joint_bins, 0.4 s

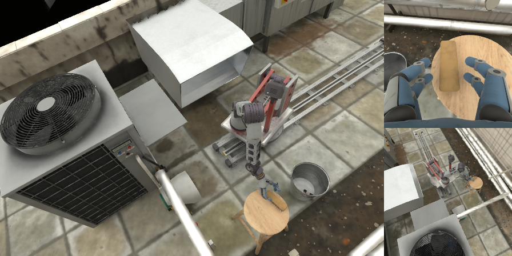R joints -46 36 126 -51 -36 107, 609 498 524, 8 74 -67, 100 -10 1, 68, tips 19 -42 147, 18 42 147, -18 41 147, -18 -41 147. Torso joints 43. Base. Camera 1162 576 2033, -33 -47 -82, -68 72 -14

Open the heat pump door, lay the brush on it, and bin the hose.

122 148 115 142 125 118 138 128 128 128 128 128 128 128 128 128 128 128 128 128 128 128 128
